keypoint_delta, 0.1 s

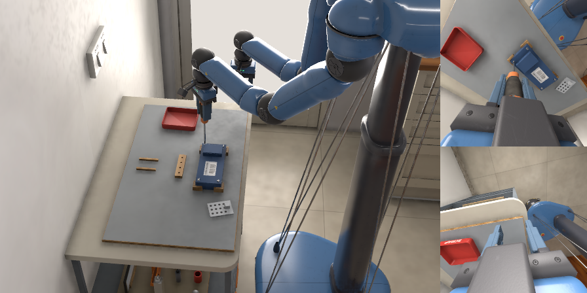R 91 1367 1844, 0 100 0, 99 0 -10, 50. L -51 1274 1581, 0 100 0, 47 0 -88, 33. Base. Camera 1468, 0 67 74, 100 0 0

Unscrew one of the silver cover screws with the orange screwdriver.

R500500500 L501505500484501529515501472 B500500500
